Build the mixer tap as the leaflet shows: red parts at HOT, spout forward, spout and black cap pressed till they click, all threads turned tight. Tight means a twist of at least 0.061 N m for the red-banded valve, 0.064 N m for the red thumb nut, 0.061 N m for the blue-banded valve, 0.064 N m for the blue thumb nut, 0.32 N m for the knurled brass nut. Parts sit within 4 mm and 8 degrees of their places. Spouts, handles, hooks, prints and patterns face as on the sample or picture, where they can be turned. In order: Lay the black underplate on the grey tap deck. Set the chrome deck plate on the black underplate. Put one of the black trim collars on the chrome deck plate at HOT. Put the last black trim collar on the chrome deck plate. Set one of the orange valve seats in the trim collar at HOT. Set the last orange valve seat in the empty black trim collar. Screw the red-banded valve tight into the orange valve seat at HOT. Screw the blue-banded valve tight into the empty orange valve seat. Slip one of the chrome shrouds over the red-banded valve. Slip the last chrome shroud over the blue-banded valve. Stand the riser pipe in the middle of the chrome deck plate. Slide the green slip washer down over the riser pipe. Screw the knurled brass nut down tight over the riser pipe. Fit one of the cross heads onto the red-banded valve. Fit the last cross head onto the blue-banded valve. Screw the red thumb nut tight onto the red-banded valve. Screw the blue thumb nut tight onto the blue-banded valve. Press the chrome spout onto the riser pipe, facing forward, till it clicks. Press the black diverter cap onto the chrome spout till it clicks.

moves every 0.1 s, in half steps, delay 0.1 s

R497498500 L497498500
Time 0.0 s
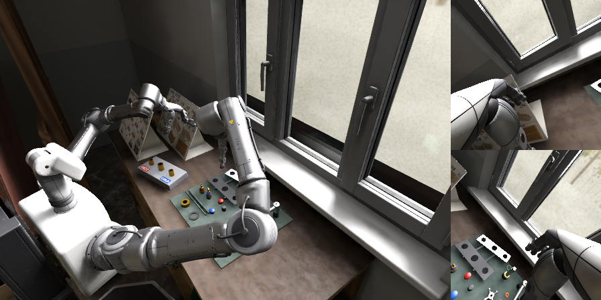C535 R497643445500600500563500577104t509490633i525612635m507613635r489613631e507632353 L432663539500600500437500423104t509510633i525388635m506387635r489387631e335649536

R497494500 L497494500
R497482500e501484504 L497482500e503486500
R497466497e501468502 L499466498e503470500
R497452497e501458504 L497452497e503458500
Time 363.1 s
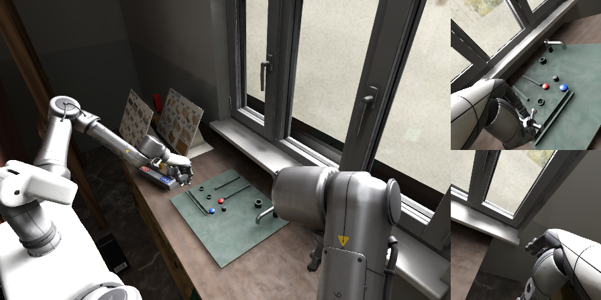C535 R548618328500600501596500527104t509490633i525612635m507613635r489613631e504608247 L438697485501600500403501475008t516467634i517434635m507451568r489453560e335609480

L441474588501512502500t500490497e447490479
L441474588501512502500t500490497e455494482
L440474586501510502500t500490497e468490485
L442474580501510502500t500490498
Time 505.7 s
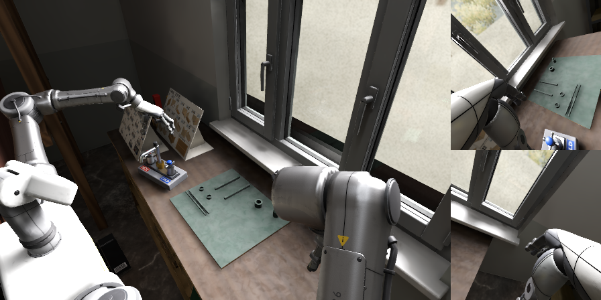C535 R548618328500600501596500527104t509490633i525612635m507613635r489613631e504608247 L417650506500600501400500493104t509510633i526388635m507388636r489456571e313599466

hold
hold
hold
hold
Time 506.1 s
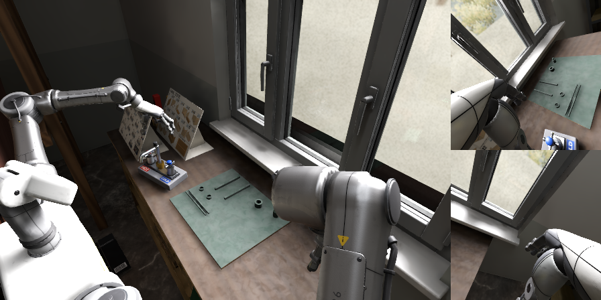C535 R548618328500600501596500527104t509490633i525612635m507613635r489613631e504608247 L417650506500600501400500493104t509510633i526388635m507388636r489456571e313599466

done
